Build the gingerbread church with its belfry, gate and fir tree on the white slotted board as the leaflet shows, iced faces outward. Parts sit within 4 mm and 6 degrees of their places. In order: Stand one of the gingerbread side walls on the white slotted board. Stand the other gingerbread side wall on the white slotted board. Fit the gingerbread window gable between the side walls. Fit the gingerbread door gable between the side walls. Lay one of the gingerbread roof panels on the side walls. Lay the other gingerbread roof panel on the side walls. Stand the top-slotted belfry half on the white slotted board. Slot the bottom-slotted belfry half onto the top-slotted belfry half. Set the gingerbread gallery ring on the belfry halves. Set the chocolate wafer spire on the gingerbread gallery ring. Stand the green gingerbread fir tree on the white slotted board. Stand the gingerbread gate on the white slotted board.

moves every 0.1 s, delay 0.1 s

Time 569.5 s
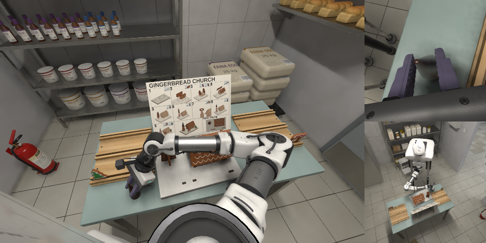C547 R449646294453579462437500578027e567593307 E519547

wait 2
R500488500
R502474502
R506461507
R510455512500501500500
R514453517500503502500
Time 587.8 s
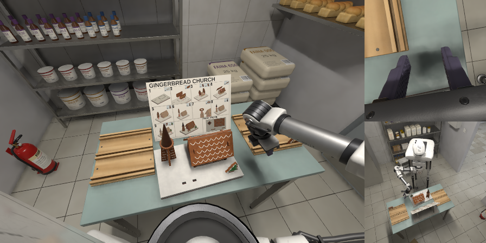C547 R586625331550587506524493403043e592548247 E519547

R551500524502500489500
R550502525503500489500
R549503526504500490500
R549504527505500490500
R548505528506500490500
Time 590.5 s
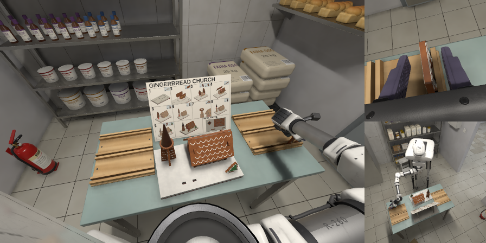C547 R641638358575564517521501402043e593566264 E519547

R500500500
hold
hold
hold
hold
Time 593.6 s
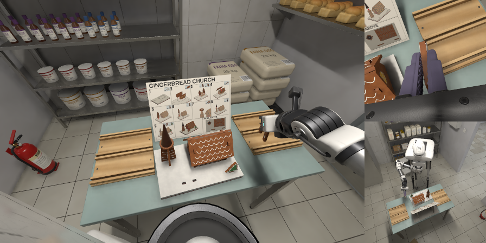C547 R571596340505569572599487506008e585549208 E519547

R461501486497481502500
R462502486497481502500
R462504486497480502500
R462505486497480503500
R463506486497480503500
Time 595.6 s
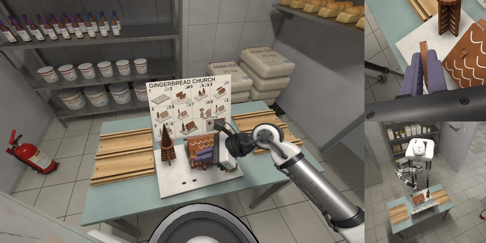C547 R511614311427568509514502599008e593589225 E519547

R490517491500481502500
R491520492501481503500
R492524492501482503500
R494527494501487501500
R497527497501494500500
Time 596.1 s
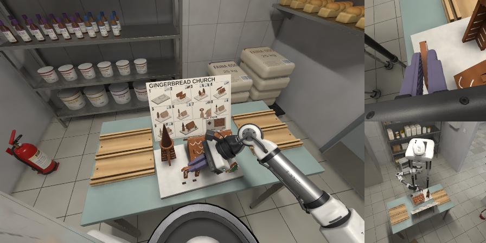C547 R505625306425564483477500597008e593599238 E519547

R499517499500498500500
R500506499
hold
R500500500
hold
R501501501
R501502501
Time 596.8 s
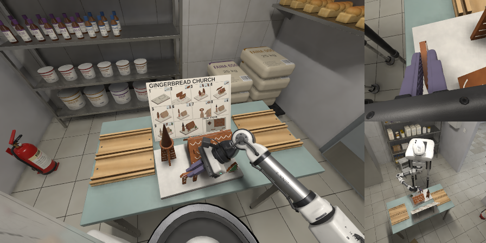C547 R505631306426564480474500597008e592601238 E519547

R500504501
R500505500
R500505500
R500505500
R500506500
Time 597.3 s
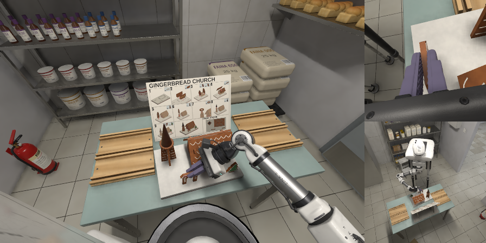C547 R505633306426564480474500597008e592602238 E519547

R500507500500501500500
R500508500
R499509500
R500506500
R500505500
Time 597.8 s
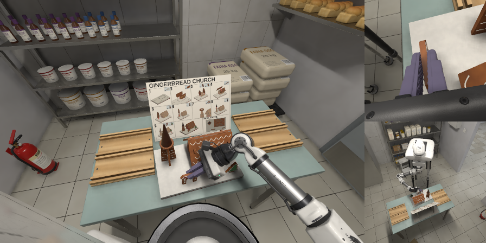C547 R505636306425564481475499597008e591603237 E519547

R500503500
hold
hold
R500500500500500500524
hold
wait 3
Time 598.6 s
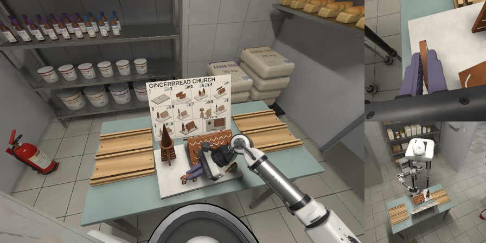C547 R505638306425564481475500597008e591604237 E519547

hold
hold
hold
hold
hold
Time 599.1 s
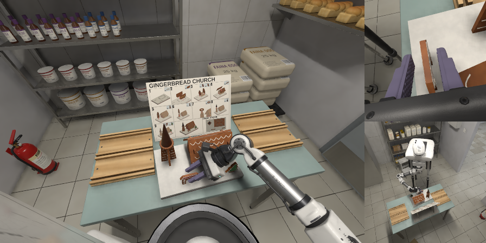C547 R505638306425564481475500597032e591604237 E519547

hold
R509492502
R519482505
R525470506500500501500
R526461507500500502500
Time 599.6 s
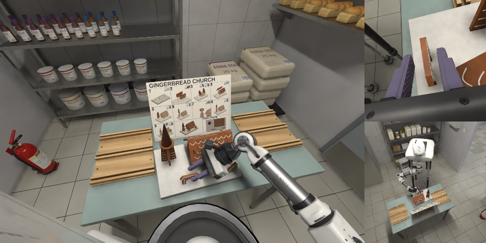C547 R509634307425564481475500597032e592602236 E519547

R522454506
R516452504500500499500
R508460502
R503471501
R501484500e502488502
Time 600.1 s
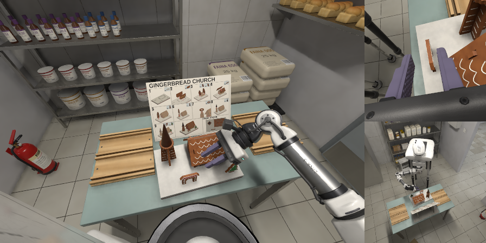C547 R518613309425564482475499597032e595591237 E519547

Re501493500
hold
hold
hold
hold
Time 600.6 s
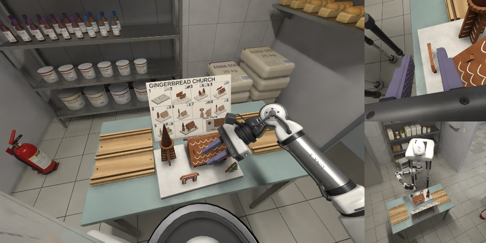C547 R519608309425564481475499597032e595588237 E519547

hold
hold
hold
hold
hold
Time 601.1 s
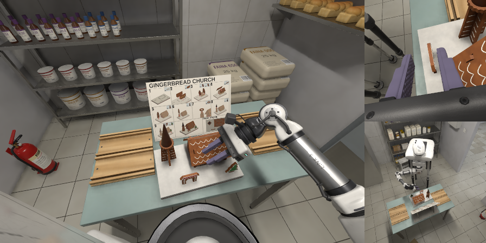C547 R519608309425564481475499597032e595588237 E519547

hold
hold
hold
hold
hold
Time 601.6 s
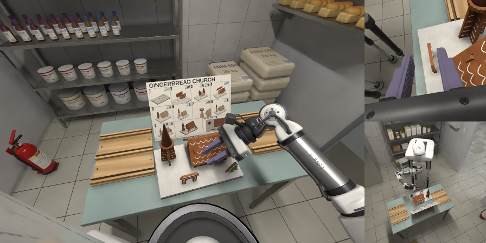C547 R519608309425564481475499597032e595588237 E519547

done
